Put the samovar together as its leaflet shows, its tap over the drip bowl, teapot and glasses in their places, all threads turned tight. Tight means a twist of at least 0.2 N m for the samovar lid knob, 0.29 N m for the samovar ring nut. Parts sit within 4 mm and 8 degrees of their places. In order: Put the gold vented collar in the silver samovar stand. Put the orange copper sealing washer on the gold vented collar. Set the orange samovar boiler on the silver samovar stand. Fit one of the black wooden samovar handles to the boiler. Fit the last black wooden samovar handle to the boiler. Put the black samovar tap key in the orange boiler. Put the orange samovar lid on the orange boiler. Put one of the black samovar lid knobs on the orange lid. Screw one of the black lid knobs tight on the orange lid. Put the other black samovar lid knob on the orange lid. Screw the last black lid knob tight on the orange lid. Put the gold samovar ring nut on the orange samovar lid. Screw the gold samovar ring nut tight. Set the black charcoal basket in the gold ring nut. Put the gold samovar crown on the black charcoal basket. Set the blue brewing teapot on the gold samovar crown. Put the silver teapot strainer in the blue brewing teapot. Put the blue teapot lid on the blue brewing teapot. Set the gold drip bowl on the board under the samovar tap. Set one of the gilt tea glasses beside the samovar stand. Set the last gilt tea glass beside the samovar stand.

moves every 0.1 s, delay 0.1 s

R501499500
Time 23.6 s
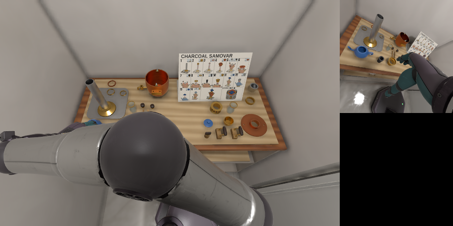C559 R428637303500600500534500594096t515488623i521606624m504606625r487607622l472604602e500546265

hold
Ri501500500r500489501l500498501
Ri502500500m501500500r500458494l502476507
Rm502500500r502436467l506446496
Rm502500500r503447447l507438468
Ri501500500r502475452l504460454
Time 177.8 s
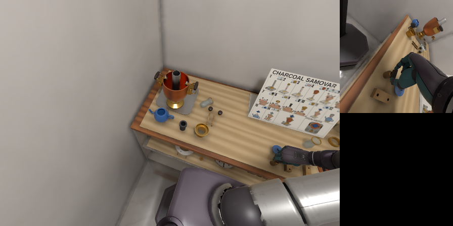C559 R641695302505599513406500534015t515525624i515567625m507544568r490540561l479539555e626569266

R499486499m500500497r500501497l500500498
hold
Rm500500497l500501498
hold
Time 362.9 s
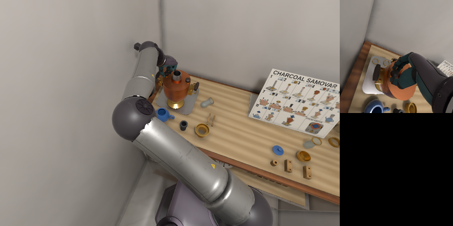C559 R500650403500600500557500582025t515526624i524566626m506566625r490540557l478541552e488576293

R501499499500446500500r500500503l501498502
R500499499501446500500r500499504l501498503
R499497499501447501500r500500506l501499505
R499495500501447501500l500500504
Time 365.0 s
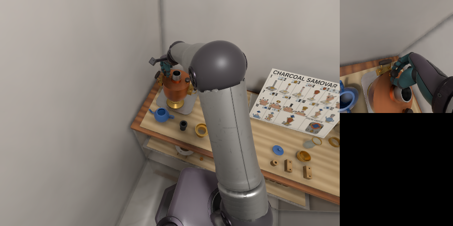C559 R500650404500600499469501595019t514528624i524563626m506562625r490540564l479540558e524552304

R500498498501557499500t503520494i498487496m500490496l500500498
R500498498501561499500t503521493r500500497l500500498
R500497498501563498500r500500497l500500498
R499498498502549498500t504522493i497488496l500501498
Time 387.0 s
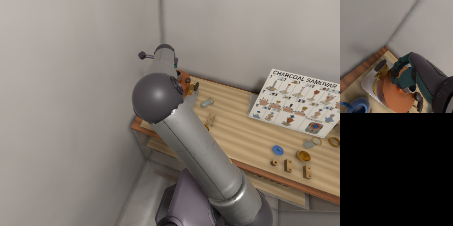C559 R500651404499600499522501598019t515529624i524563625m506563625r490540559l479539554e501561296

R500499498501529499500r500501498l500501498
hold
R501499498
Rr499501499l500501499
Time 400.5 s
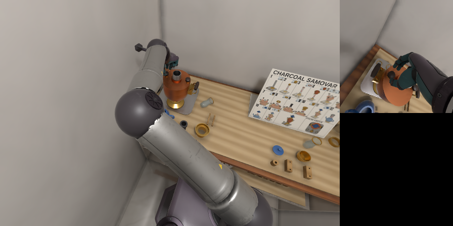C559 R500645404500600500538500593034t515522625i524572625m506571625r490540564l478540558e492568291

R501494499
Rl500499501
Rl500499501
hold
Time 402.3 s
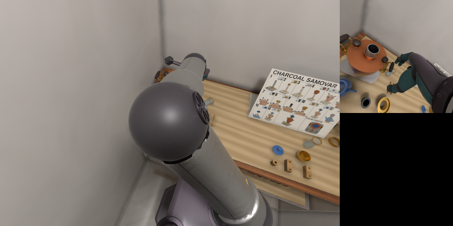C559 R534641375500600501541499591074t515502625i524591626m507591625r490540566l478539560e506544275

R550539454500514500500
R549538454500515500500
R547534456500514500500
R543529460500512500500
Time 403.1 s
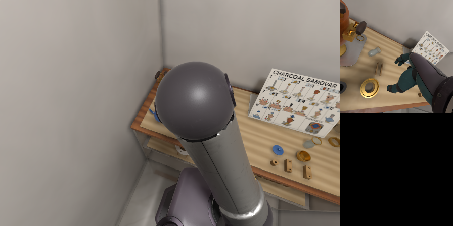C559 R563661350500600500563500578074t515502625i524591626m507591625r490540566l478539560e514542281

hold
hold
B500499500
B500490500
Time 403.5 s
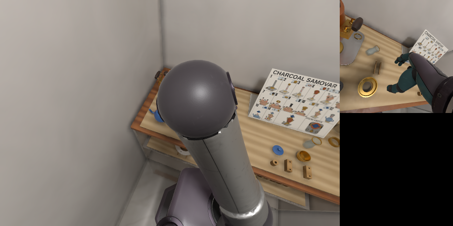C559 R564662349501600501563499577074t515502625i524591626m507591625r490540566l478539560e515542281

B500475500
R503499498500500501500 B500460499
B500454499
B500458499
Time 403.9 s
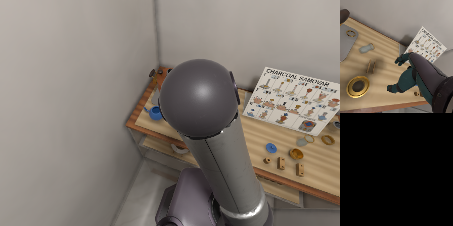C559 R565662348501600500563499577074t515502625i524591626m507591625r490540566l478539560e514541282

B500472500
hold
hold
R497500500
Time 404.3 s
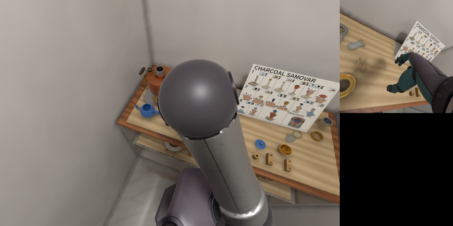C559 R563662349500600500563500577074t515502625i524591626m507591625r490540566l478539560e514542282

hold
hold
hold
hold
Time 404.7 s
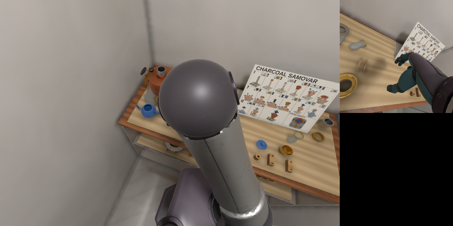C559 R564662349500600500563500577074t515502625i524591626m507591625r490540566l478539560e515541281

hold
R510503496
R522508492
R538512487
R549515485
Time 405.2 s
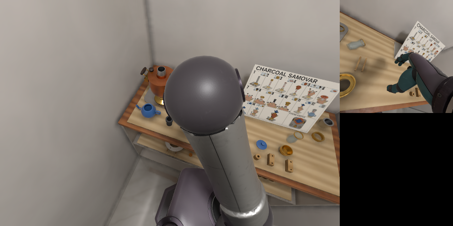C559 R567663348500600500563500578074t515502625i524591626m507591625r490540566l478539560e519541283

R558515483e567494525
R562515482e569498522
R566513481e571500516
R569510480e574501509
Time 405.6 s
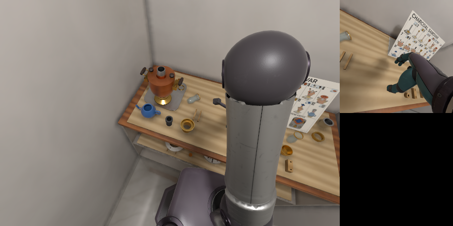C559 R584668343500600500563500578074t515502625i524591626m507591625r490540566l478539560e540538292

R573506480
R575501480
R577496482
R578492483
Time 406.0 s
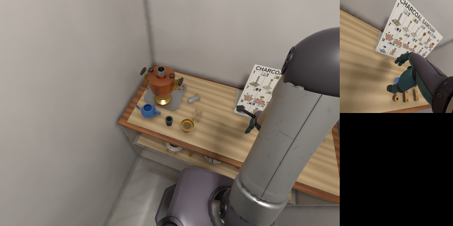C559 R607671338500600500563500578074t515502625i524591626m506591625r490540566l478539560e564539294

R580491486500503500500
R580491490500507500500
R581495494500512500500
R580500497500516500500
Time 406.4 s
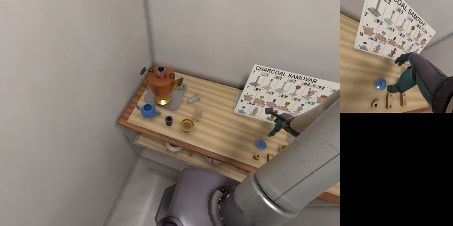C559 R633669334500600500565500576074t515502625i524591626m507591625r490540566l478539560e586540284

R579507500500519500500
R578512502500521499500
R577517503500523499500
R576520504500524499500
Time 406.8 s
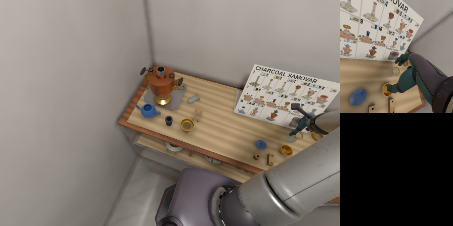C559 R660670334499600500579501561074t515502625i524591626m506591625r490540566l478539560e600548283

R574523506500524499500
R573526507500524499500
R571529507500523499500e529559527
R570532507500522499500
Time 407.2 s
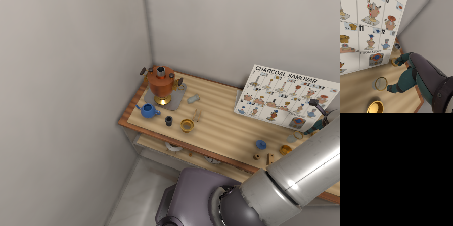C559 R686678336499600500593501537074t515502625i524591626m506591625r490540566l478539560e609562292

R565535506500519498500
R557538506500516498500
R543537506500512498500
R528534505500508499500
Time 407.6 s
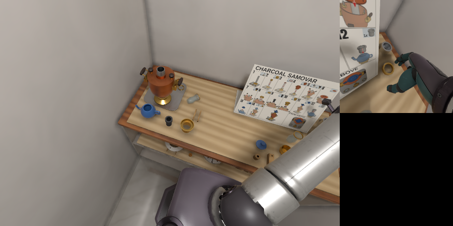C559 R708690339499600500599501515074t515502625i524591626m506591625r490540566l478539560e619585297

R515525503500505499500
R506514501
hold
hold
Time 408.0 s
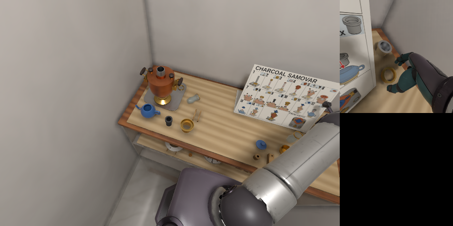C559 R716699340499600499600501507074t515502625i524591626m506591625r490540566l478539560e623600299

hold
hold
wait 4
R497498501
hold
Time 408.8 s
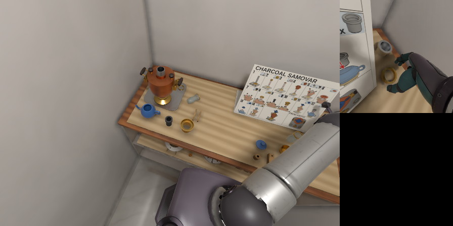C559 R716700340500600500600500507074t515502625i524591626m506591625r490540566l478539560e623601299

hold
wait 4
R499503499501500500500
R499507499
R499513499
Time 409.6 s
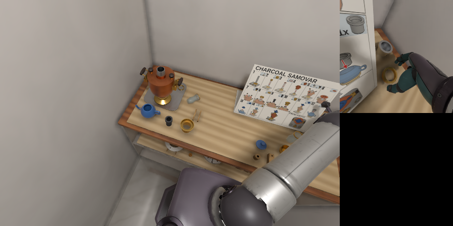C559 R716700340500600500600500507074t515502625i524591626m506591625r490540566l478539560e623600299

R499516499
R499516499
R499512499
R499508499
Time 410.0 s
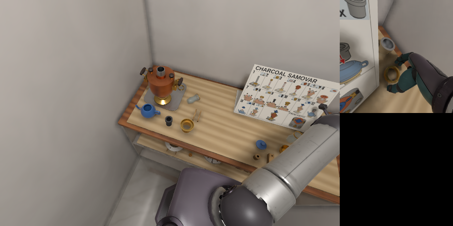C559 R716705340500600500600500507074t515502625i524591626m506591625r490540566l478539560e623604299

hold
hold
hold
hold
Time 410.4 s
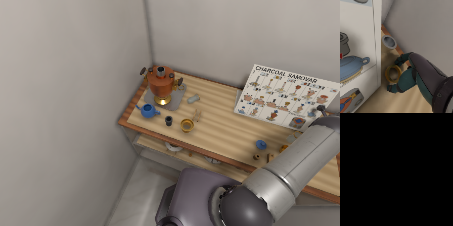C559 R716707340500600500600500507074t515502625i524591626m506591625r490540566l478539560e624606299

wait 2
Rt500505500i500496500m500495500
hold
Ri500496500m500495500
Rt500504500i500496500m500495500
Rt499504500i500496500m500495500
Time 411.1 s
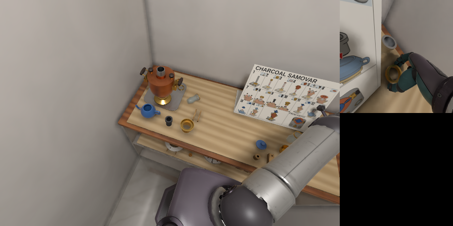C559 R716707340500600500600500507065t516507625i524587626m506586625r490540566l478539560e624606299

Ri500496500m500495500
Rt500504500i500495500m500495500
Rt500504500i500495500m499500500
Rt500504500i500495500m500501500
Rt500502500i500499500m500498500
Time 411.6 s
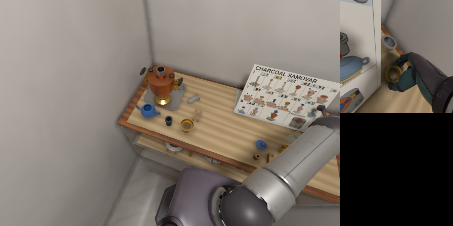C559 R716707340500600500600500507055t515511625i524581626m506582625r490540566l478539560e624606299

Rt501511499i499495499m500493499r500501498l500500498
Rt501519498i499491499m500489498r500500497l501500497
R499496499t501522497i499489499m500489498
R499491499t501523497i499488499m500488498r500500497l501501497
R499487499t501523496r500500497
R499484500l501501498
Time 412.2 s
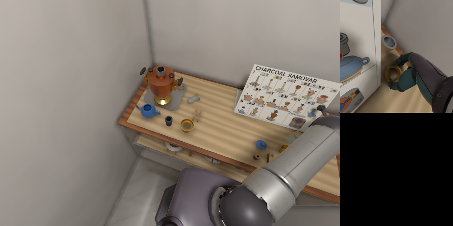C559 R716706340500600500600500507052t515513625i524580625m506580625r490540563l479539557e623606299

R499486500r500500497l500500498
R499490500
Rr500501497l500500498
hold
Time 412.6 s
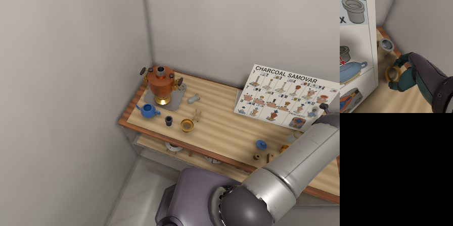C559 R716702340500600500600500507052t515513625i524580626m506580626r490540559l479540554e623602299

Rm500488497l500501498
hold
Rr499501499
hold
Rl500501499
Rr500501499
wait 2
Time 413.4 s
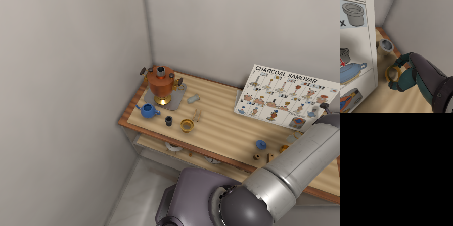C559 R716702340500600500600500507052t515513625i524580626m506580626r490542556l478542551e623602299

R494490497500498500500
R489481496500496500500
R480467495500492499500
R471459497500487500500
R459455503500482500500
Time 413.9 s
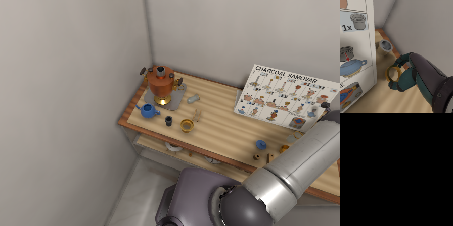C559 R713697339500600500599500511052t515513625i524580626m506580626r490542556l478542551e622595299

R449456510500477500500
R440463517500473500500
R435470522500471500500
R433478524500471501500
